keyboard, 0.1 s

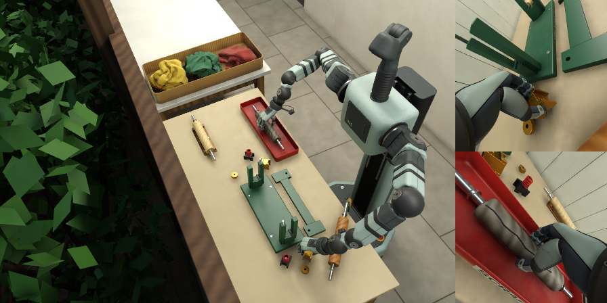R 75 1459 1306, 0 100 -1, -92 -1 -40, 41, tips 12 12 105, 17 66 105, 3 66 105, -11 66 102. L 190 1443 619, -3 100 -1, 88 3 -47, 27, tips 13 -14 104, 17 -54 106, 3 -53 105, -11 -53 103. Base. Camera 1487, -7 78 62, 100 9 0

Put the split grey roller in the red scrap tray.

R> thumb 0 -1 -1 index 0 2 0 middle 0 1 0 ring 0 1 0 L> x15
